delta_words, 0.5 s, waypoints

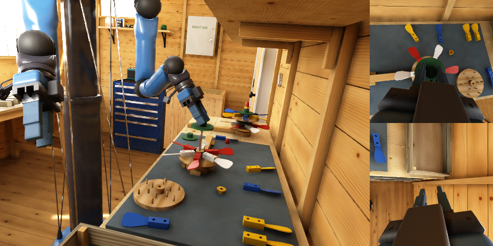R -266 176 444, 31 73 -61, -1 -64 -77, 30. L 83 227 847, 54 80 -28, -47 1 -88, 29. Base. Camera 432, 2 27 96, 100 -8 0

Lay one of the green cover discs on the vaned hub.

R right 0 L right 1 down 10 tipleft 1 close 29 B500500500
